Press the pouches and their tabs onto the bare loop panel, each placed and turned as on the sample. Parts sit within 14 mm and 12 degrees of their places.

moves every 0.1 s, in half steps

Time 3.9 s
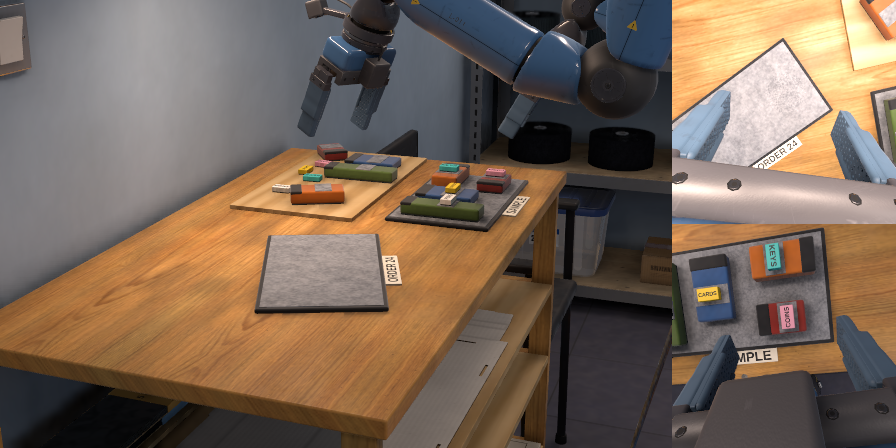C518 R573599675454588514534503594094e670559631 L496580601468592522572508569094e582556556

hold
B500500503
B500499510
B501498520
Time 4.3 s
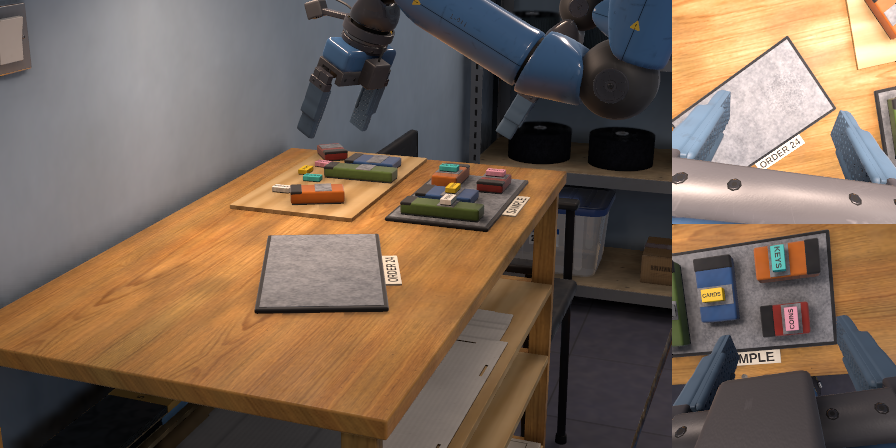C518 R571599674454588513532503595094e669559631 L496580598467592522570508571094e582556555

B501496530
B502495539
R500500500 B502494548
B502494555
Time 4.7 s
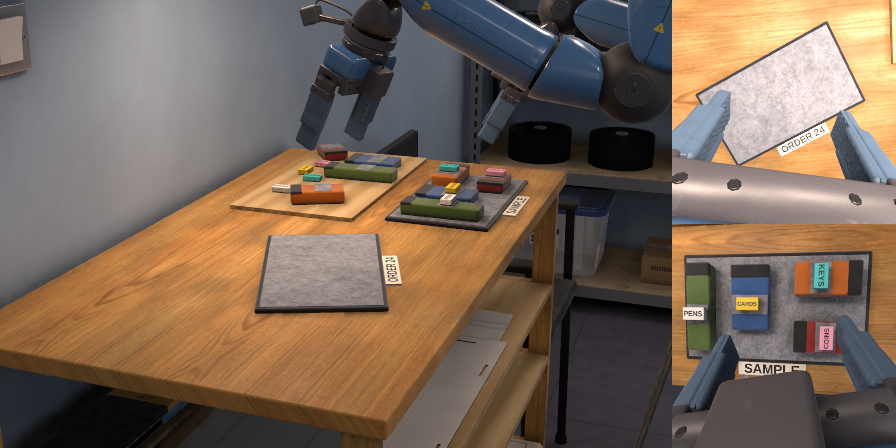C518 R561599666453588508522503598094e663559635 L495580583465592518562508578094e586556549

B502493562
B503492568
B503492573
B503492576
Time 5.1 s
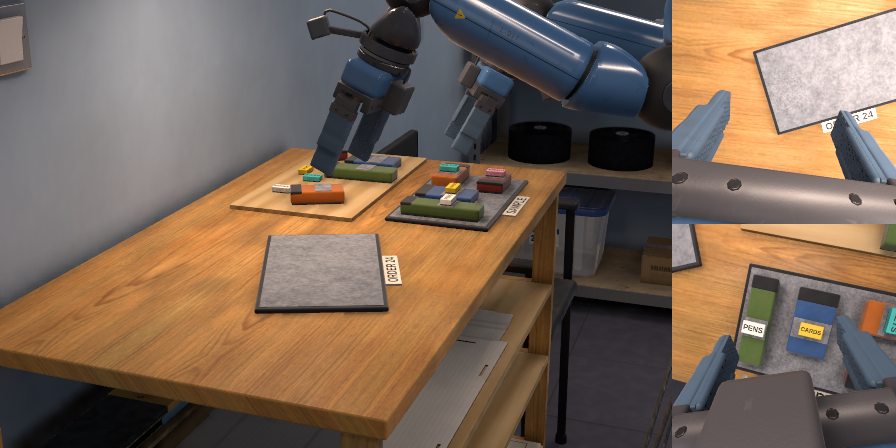C518 R544599646452588497498503600094e652559640 L499580550462592510542508590094e594556539

B503491578
B503491579
B503491578
B504491576
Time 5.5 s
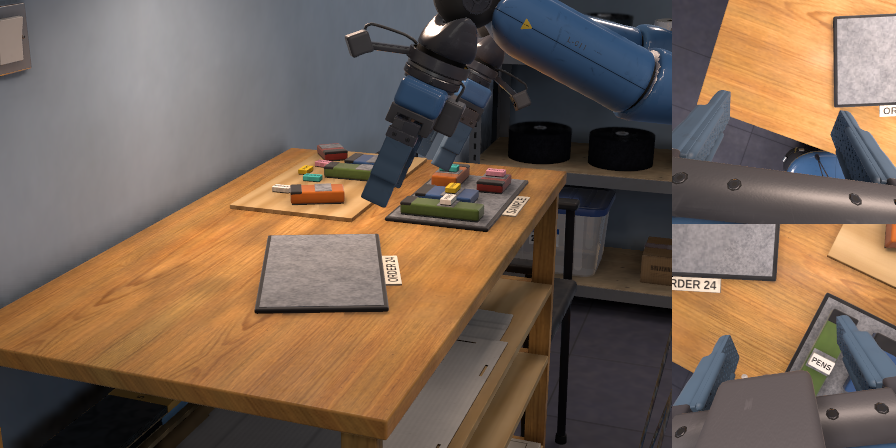C518 R531599622454588485474503597094e638559642 L511580518461592500519508598094e606556531

B503491574
B503492570
B503493564
B502494557
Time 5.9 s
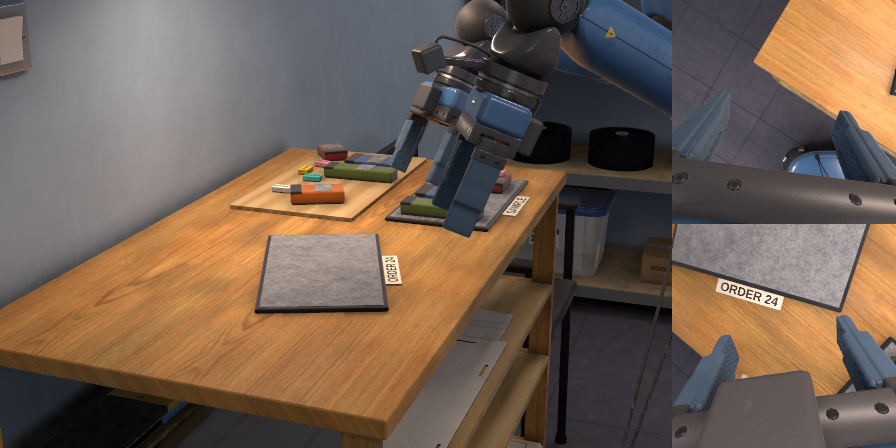C518 R525599600459588476455503589094e625559641 L527580493462592492498508600094e617556525

B502495550
B501495541
B501496532
B501497523
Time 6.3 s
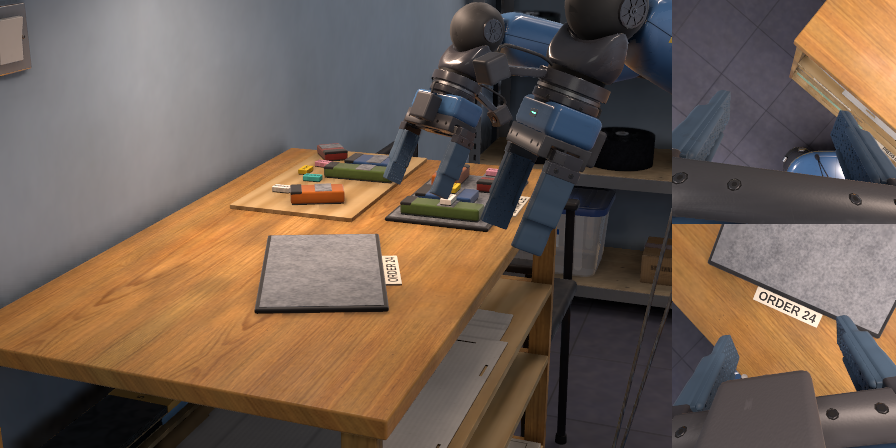C518 R524599587462588472444503583094e618559639 L538580481463592488487508599094e625556523

B501499513
hold
hold
hold
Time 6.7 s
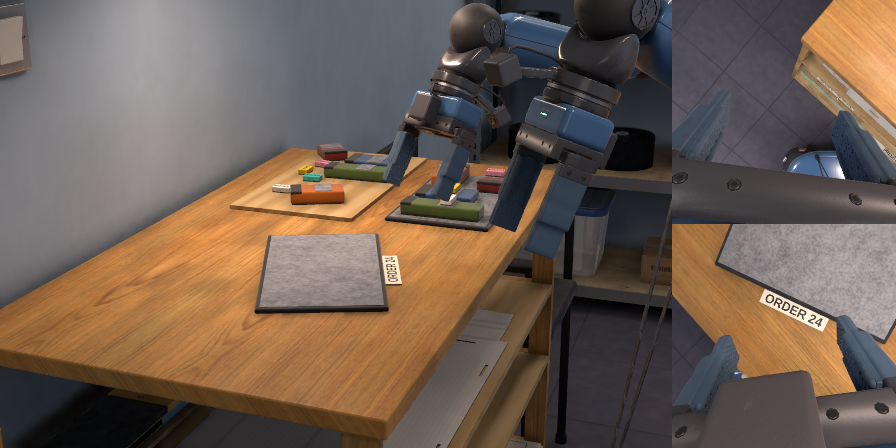C518 R524599585462588471443503582094e616559638 L540581480463592487485508599094e626556523

hold
E494499
E473497
E442493
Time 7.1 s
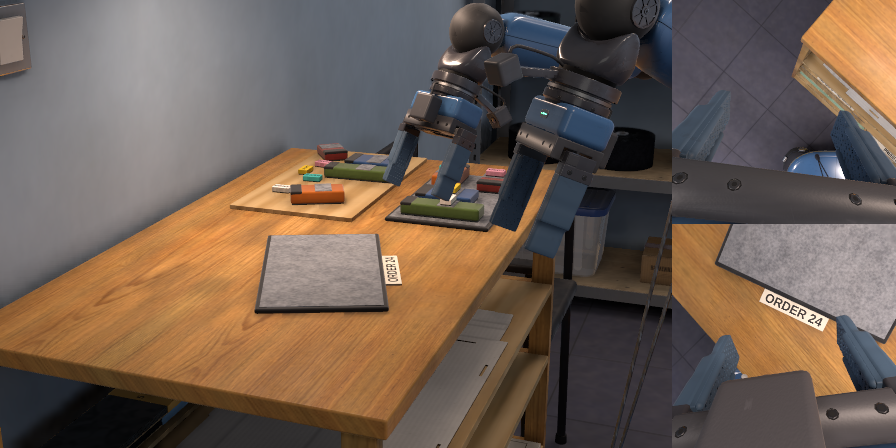C518 R524599585462588471443503582094e616559638 L540580480463592487485508599094e626556523

E413490
E399488
E407489
E435493
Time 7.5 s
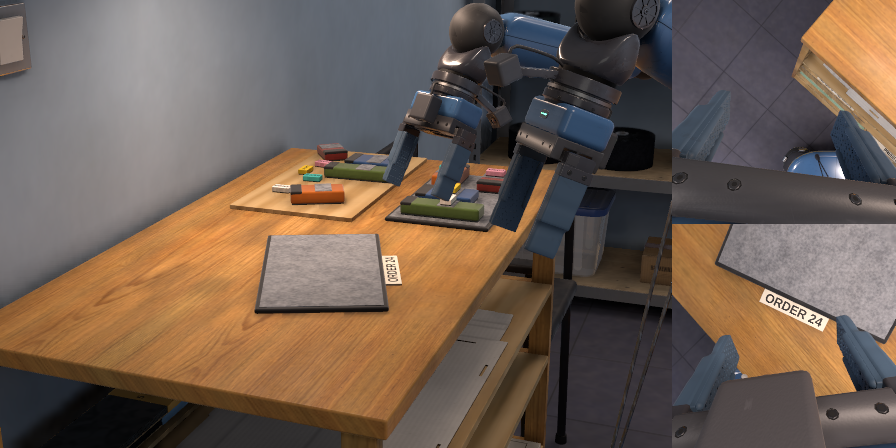C518 R524599585462588471443503582094e616559638 L540580480463592487485508599094e626556523

hold
hold
hold
hold
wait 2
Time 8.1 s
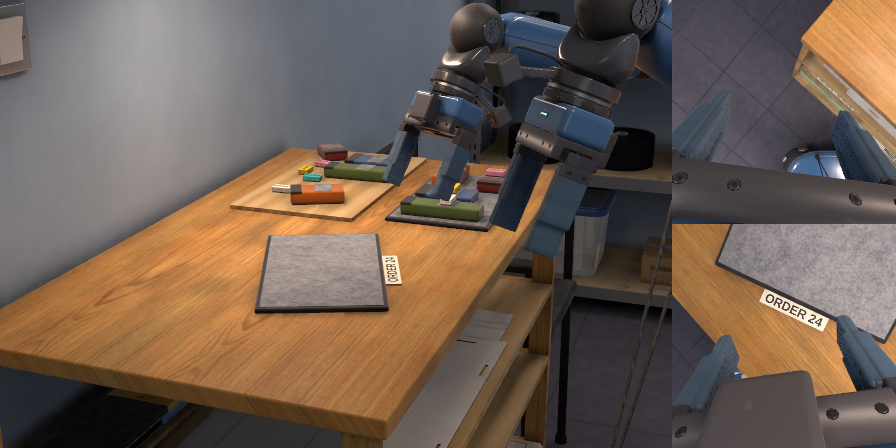C518 R524599585462588471443503582094e616559638 L540580480463592487485508599094e626556523

R498494534502508496500
R494488570506518492494
R492484592509524489500
R491482604511526483487
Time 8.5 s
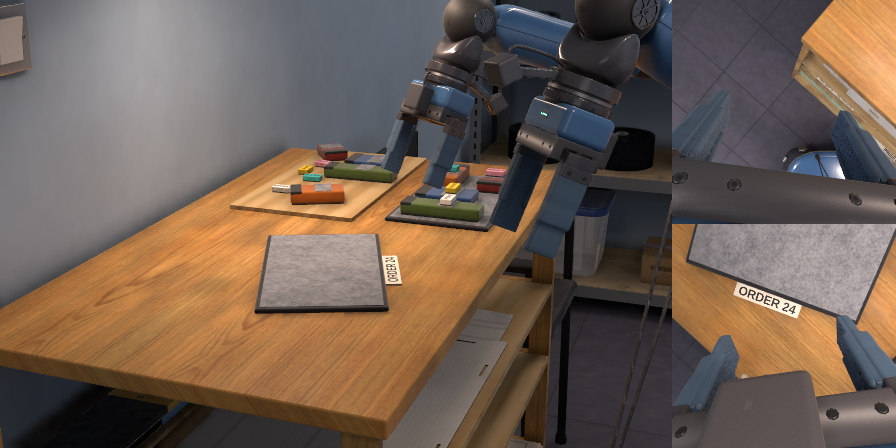C518 R523597595463590477451502587094e617559638 L540580480463592487485508599094e626556523

R491482608511528483500
R491482608511528485493
R491480608507528488500
R489478608504528494493
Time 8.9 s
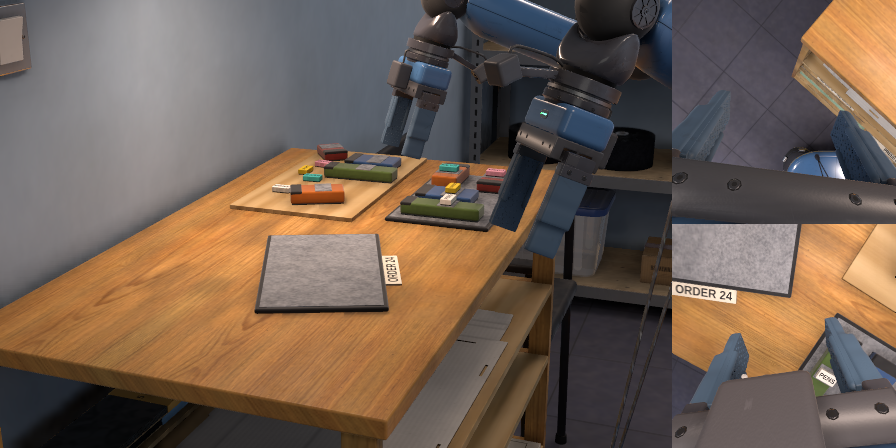C518 R521593618471595490470501595074e614559637 L540580480463592487485508599094e626556523

R489480608504528498500
R489480610502528498495
R487478609502528500500
R487478607502528500500
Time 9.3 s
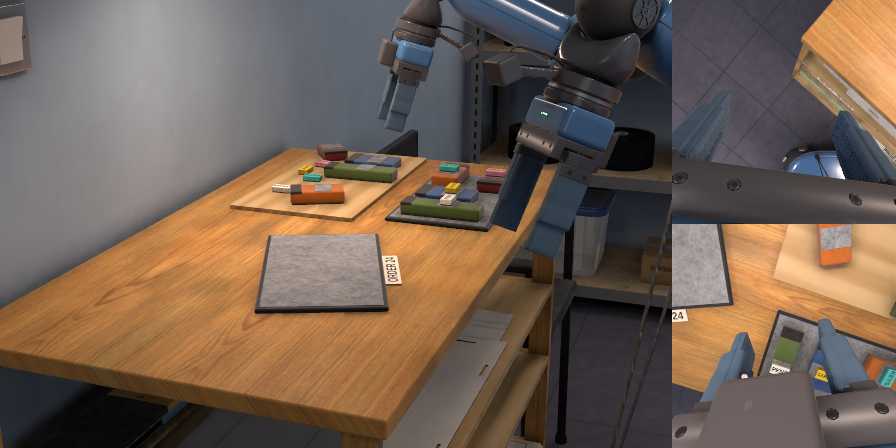C518 R518588645471596498493500600062e610559638 L540580480463592487485508599094e626556523

R487480607502530500500
R487480607502530504500
R487478607502528506500
R487478607501528508497
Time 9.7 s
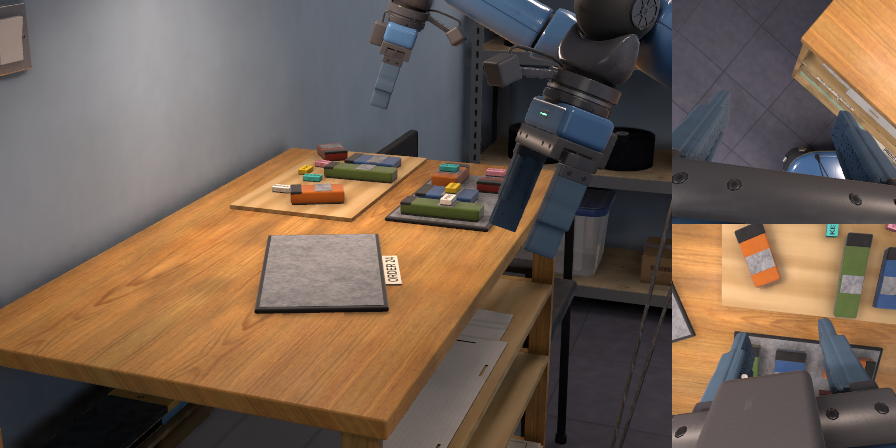C518 R516585665470595504512500599062e603559641 L540581480463592487485508599094e626556523

R487478605501528508497
R488480601502526506500
R491482586502522502500
R494486564502516498497
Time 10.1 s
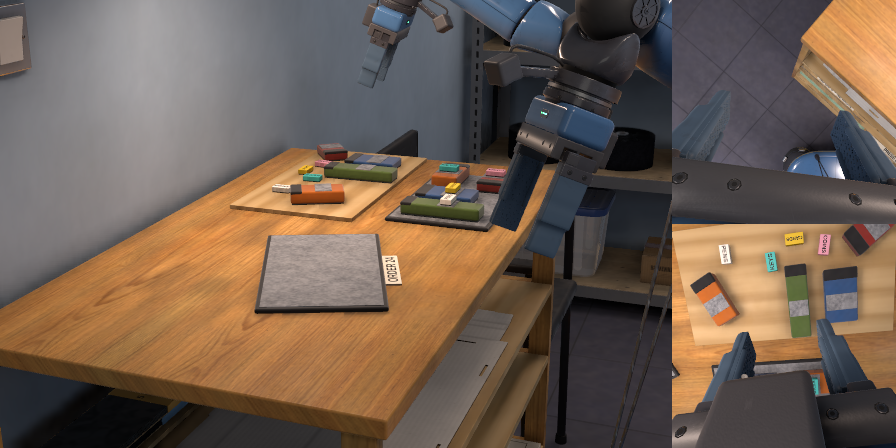C518 R513580688467594510532501595060e596557647 L540580480463592487485508599094e626556523

R498492534502510498500
R499498510
hold
hold
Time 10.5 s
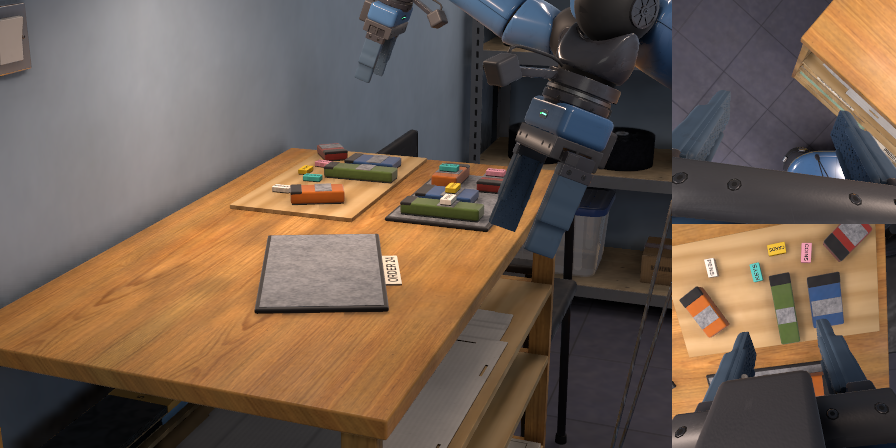C518 R513579694469594513537500593059e594556649 L540580480463592487485508599094e626556523

hold
hold
hold
R500506500e500508500 L500508500e500508500
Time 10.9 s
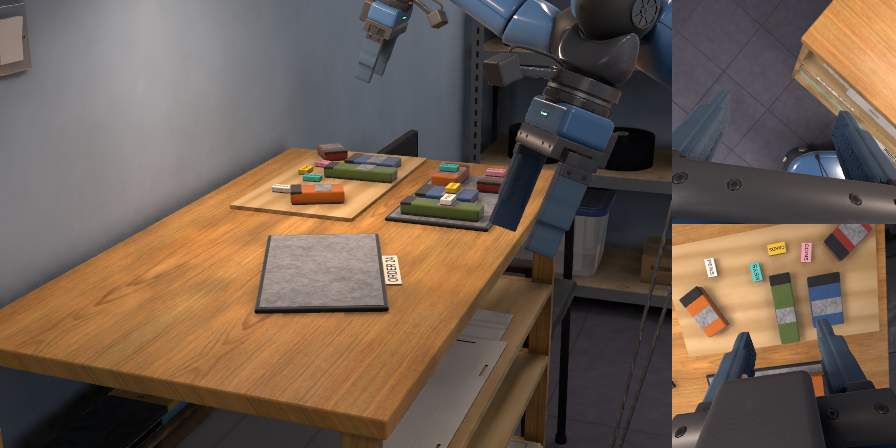C518 R513579694468594513537500593059e594556649 L540581480463592487485508599094e626556523

R500520500e500522500 L500520500e500522500
R500534500e500536500 L500534500e500536500
R500546500e502542500 L500544500e502542500
R500552500e504542498 L500552500e504542502
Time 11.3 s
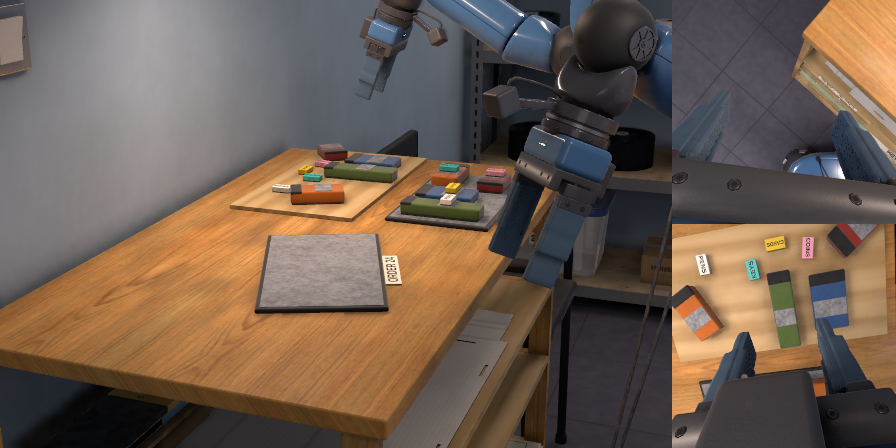C518 R513586694468594513537500593059e594563649 L540588480463592487485508599094e627563523

R500546500e502540498 L500546500e502540502
R500540500e502540500 L502542500e502540500
R500538500e500540500 L502540500e500540500
R502538500e500540500 L502538500e500540500
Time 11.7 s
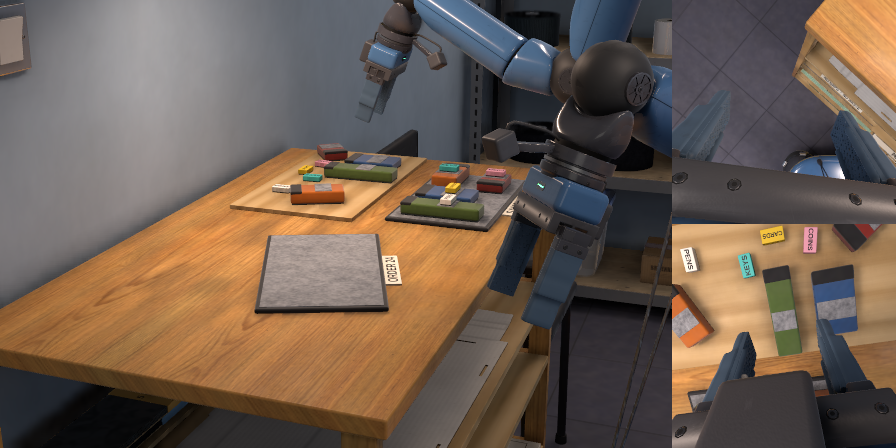C518 R513597694468594513537500593059e595572649 L540599480463592487485508599094e627572523

R502538500e500540500 L500538500e500540500
R500538500e500540500 L500538500e498540500
R500538500e500540500 L500538500e500540500
R500536500e500540502 L500536500e498540500
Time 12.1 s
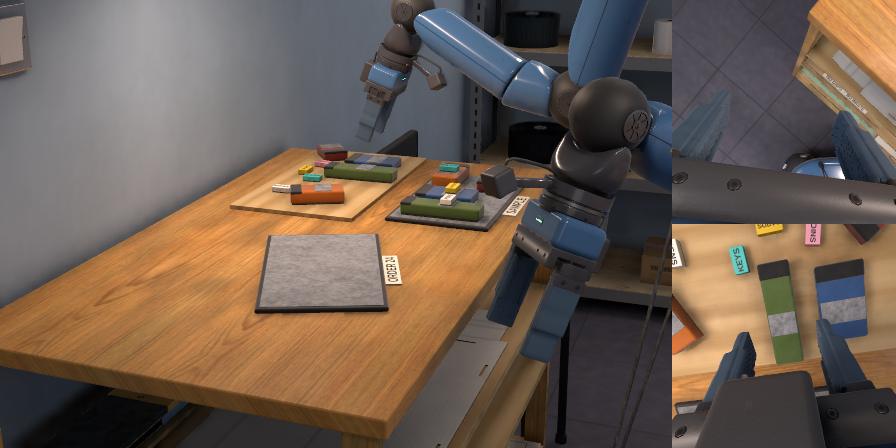C518 R513606694468594513537500593059e595581649 L540608480463592487485508599094e627581523

R500528500e496540504 L500528500e496540498
R500514500e496524504 L500514500e496526498
L500502500
hold
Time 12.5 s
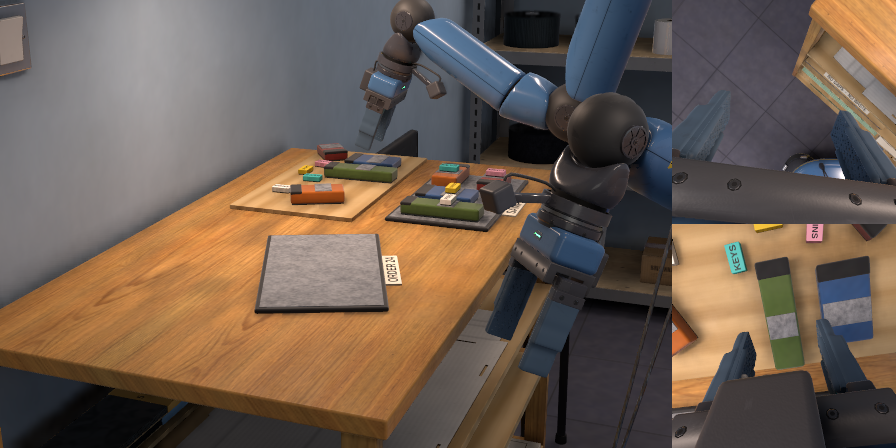C518 R513609694468594513537500593059e594587649 L540610480463592487485508599094e626586523

hold
hold
R494524502
R486546503
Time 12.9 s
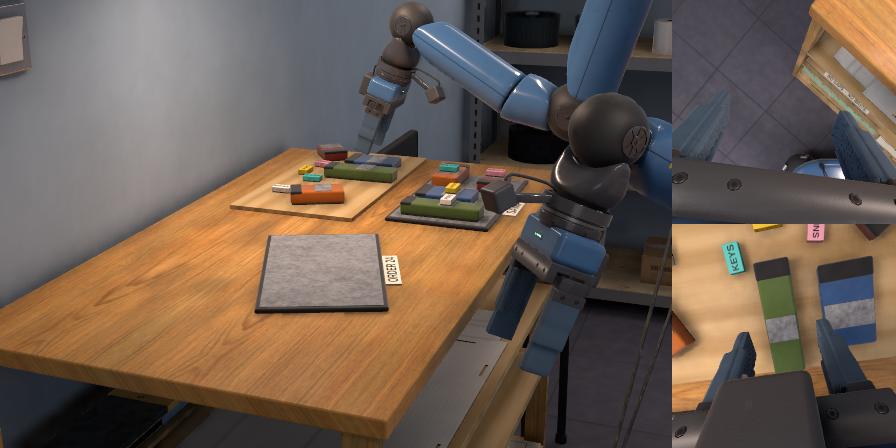C518 R512612694469594513537500593059e594587649 L540610480463592487485508599094e626586523

R484550503
R486544505
R490536505
R492528503
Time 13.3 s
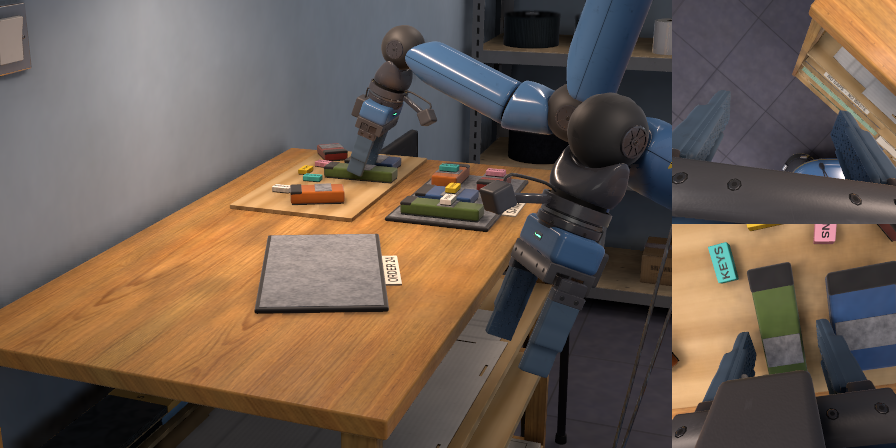C518 R509622695469594513537500593059e594587649 L540610480463592487485508599094e626586523

R494516502
R498504500
hold
R502500500498500502466
hold
